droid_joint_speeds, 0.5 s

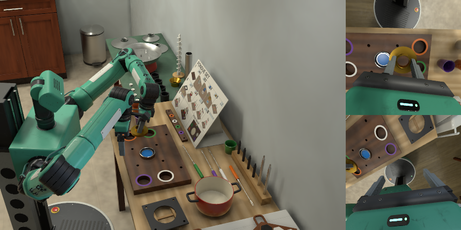R joints 147 36 -103 108 -41 98 -111, 402 -135 300, 0 0 -100, 0 -100 0, 110. L joints 119 46 -98 116 129 -97 -100, 422 177 138, -26 -3 -96, -16 99 1, 41. Torso joints 389. Base. Camera 623 -1348 1309, -2 81 -58, 100 4 2

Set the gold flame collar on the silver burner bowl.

[0.00, 0.00, 0.00, 0.00, 0.00, 0.00, 0.00, 0.00, -0.23, -0.45, 0.00, -0.27, -0.22, 0.02, -0.54, 0.68, 0.000, 0.000, 0.000, 0.000]
